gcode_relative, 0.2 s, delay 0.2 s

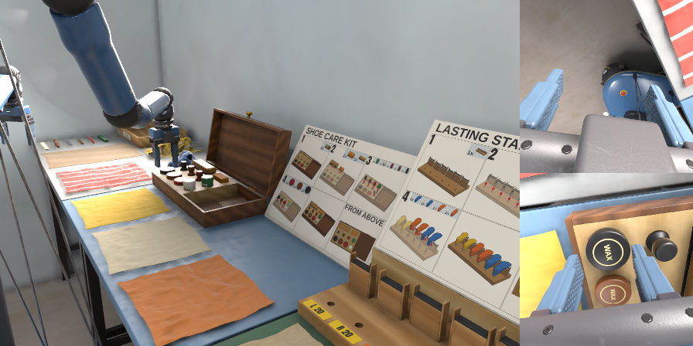R 613 -167 92, 0 -1 -100, 73 -69 1, 56. L 519 339 166, 0 0 -100, 0 -100 0, 94. Base. Camera -808 -805 548, 93 20 -31, 21 -98 0

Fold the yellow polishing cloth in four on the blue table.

T1 G91 G1 X-16.7 Y4.5 Z15.3 A-0.1 B0.2 C5.2 S45.8
